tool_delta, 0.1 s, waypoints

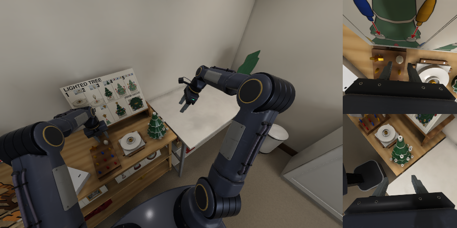R 62 473 529, -44 90 -2, -3 0 100, 64. L -436 650 421, 0 100 0, 80 0 60, 42. Base. Camera 740, 0 71 70, 100 0 0

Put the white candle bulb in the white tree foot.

R500499500500500500500 L500500514499499500500 B500500499
